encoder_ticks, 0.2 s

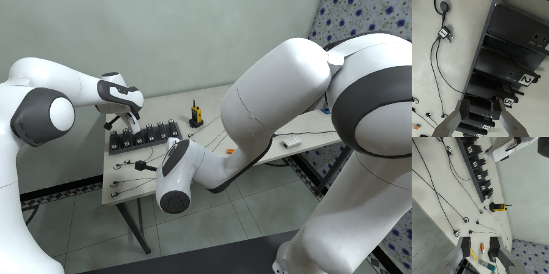R joints 33 3 25 143 -103 47 -111, 404 35 196, 87 8 -48, 48 -28 83, 26. L joints 11 37 1 95 5 51 -53, 718 210 110, -7 -6 -100, 88 46 -9, 30. Camera -83 -15 760, 72 -13 -68, -18 -98 0
2425,2081,2336,3673,878,2584,788,26,2179,2469,2055,3126,2104,2633,1440,30

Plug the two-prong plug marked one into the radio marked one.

2425,2081,2337,3673,879,2584,788,26,2159,2448,2077,3168,2092,2596,1341,30
